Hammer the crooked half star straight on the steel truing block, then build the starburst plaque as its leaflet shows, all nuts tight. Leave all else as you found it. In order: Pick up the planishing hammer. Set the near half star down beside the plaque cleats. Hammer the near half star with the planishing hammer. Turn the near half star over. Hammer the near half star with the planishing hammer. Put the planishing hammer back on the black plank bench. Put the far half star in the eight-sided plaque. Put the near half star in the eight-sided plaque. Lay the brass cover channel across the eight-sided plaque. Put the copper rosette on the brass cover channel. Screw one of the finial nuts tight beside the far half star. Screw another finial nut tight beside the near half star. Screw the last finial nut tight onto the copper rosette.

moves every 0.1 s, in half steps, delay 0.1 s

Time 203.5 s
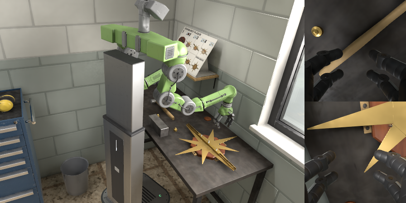C529 R629734609500600500405500470057t519463647i518537647m482537646r482463646e558685587 L536731684500600500528500596038t519527647i518473646m482473646r482527646e468687649

B511523541
B508516529
B504508516
hold
hold
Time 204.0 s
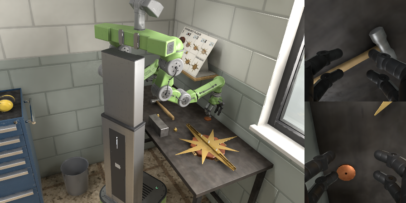C529 R620734645500600500411500455057t519463647i518537647m482537646r482463646e554685607 L516731704500600500513500599038t519527647i518473646m482473646r482527646e457687658

hold
hold
hold
hold
hold
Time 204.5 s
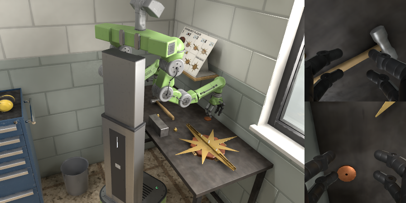C529 R621734643499600500410500455057t519463647i518537647m482537646r482463646e554685607 L517730703500600500513500599038t519527647i518473646m482473646r482527646e458687658

hold
hold
R498514512 L492512547500466500500
R498530527 L483524597500430500500
R500540535 L476530621500414500500
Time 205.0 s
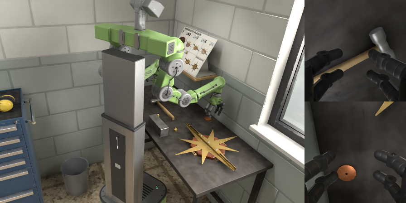C529 R621735644500600501411500455057t519463647i518537647m482537646r482463646e554685608 L516731707500600500504500600038t519527647i518473646m482473646r482527646e459688659

R500538537 L471530621500412500500
R498536536 L460526619502414499500
R498534531 L447520614502416499500
R497536529 L429514609503416501500
R495534528 L417512605503416501500
